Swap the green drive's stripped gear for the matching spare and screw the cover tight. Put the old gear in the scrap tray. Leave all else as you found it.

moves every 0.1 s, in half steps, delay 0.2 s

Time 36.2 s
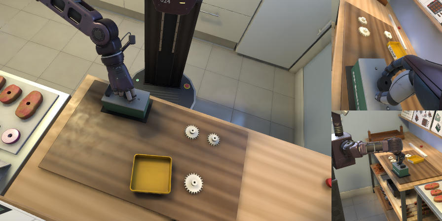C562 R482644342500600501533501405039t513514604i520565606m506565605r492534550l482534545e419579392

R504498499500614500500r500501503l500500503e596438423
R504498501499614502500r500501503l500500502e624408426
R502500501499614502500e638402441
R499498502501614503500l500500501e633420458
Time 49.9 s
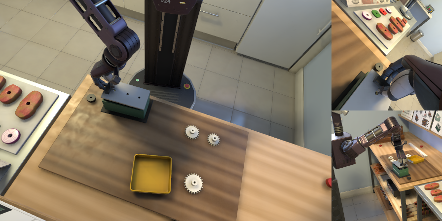C562 R467638344517599496404517521010t513527604i520550605m505550605r492534550l482533546e445552380

R454452408500478500500r500501498l500501499e511496497
R447486395500478500500e507528479
R445524394500478500500e506558462
R453566410500480500500e503582457
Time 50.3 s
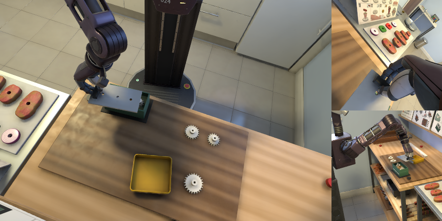C562 R458629328517599499402517509010t513527604i520550605m505550605r492534548l482534544e447551380

R465596432498484499500t501517494r500501499l500501499
R480606458498488499500
R490598478497492501500e502578475
R497580491e494570486
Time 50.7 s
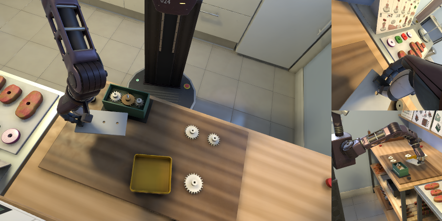C562 R450645313518598502402518498010t513527604i520550605m505550605r492535547l482535543e448568372

R498564499e492558491
R499544502e497536497
R503530503
R504516501t501509498i499496499m500496499
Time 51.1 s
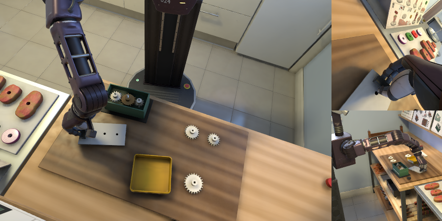C562 R450659311517599501402517497010t513527604i520550605m505550605r492535547l482535543e448579369

Rt500499500i500499500m500499500
R501500503t500498500i500502500m500502500
Rt500496500i500505500m500504500
Rt500494500i500508500m500509500r500500501l500500501
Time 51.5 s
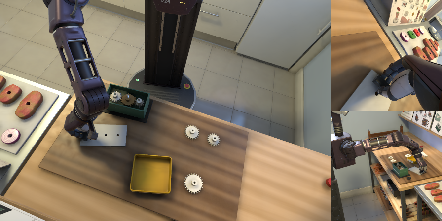C562 R450661311517599501402517496013t513525605i520550605m505550605r492535547l482535543e448581369

Ri500509501r500498503l500499503
Rt500498500i500509501m500507500r500499505
Ri500508501r500499503l501499504
Rm500503501r500500502l500500503
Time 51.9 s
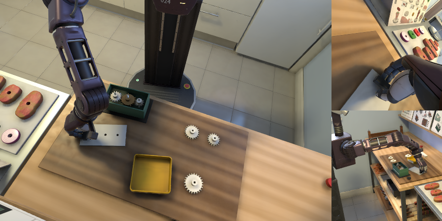C562 R450661311517599501402517496025t513520605i520556605m505558605r492534550l482534545e448580369

Ri500501500m501500500r500500502
R504494501i500497500m500499500
R504488501i500496500m500498500r500500502l500500501
R502480501r500500502l501499502
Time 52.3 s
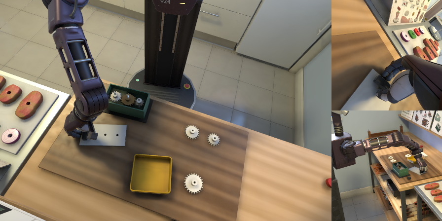C562 R450661311517599501402517496028t513521605i520561606m506560605r492534553l482534548e448581369

R501474503
R508460509500496500500t500499500
R523442520499486504500
R543430537499474508500
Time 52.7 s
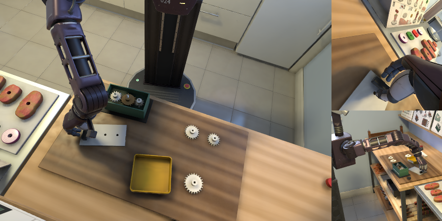C562 R450656312517599501402517496026t513520605i520558606m505558605r492534555l482533550e447577370

R564428556499462510500
R581436570498454512500
R588446578496450511500e509426526
R592462582496450511500
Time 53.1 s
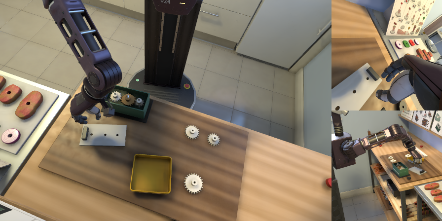C562 R461643321510599503405510472026t513520605i520558606m505558605r492534555l482533550e445563375

R592482582494452511500
R582500572495458509500
R561512553498472506500
R538516533499484504500
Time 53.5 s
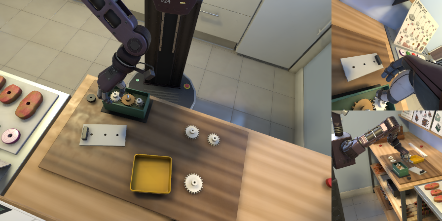C562 R478638337502600500418501443026t513520605i520558606m505558605r492534555l482533550e450553377

R518512516
hold
hold
hold
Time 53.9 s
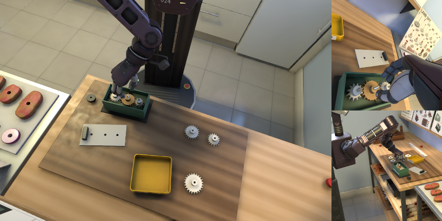C562 R483640341500600500422500437026t513520605i520558606m505558605r492534555l482533550e453553376

R504506501
R504516499
R504530501
R502536501
R501536503
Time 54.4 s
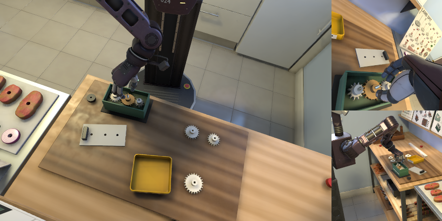C562 R483642341500600500422500437026t513520605i520558606m505558605r492534555l482533550e454555374

R502530501t500506500i500494500m500495500
R504520501
R502510501i500494500m500494500
Rt500505500i500494500m500494500
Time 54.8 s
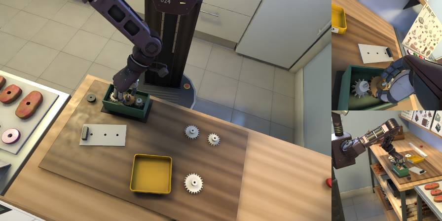C562 R483649341500600500422500437021t513522605i520555606m505556606r492534555l482533550e455560372

R501500503t500505500i500494500m500494500
Rt499500500m500499500
Rt500505498i499497498m500498498
Rt501511496i499495497m500496497r500500498l500500498
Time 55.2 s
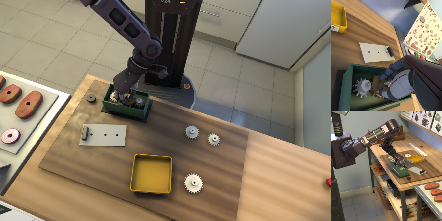C562 R483650341500600500422500437013t513526605i520550606m505551606r492534555l482533550e455560372

R504492501t501513496m500495497
R502474501t501509497m500496498r500500497
R502454501i499497499m500495498l501500498e496464518
R501442503r500500498e492454525
